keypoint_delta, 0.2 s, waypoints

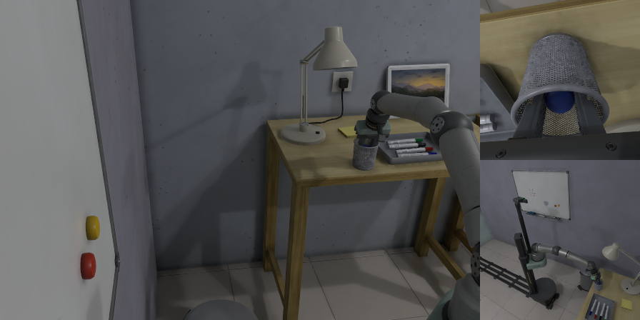R 459 749 1509, -4 92 39, -100 0 -9, 31. Base. Camera 824, 0 47 88, 100 -1 0

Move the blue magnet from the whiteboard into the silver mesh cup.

R500512505470500497530500503 B500500500
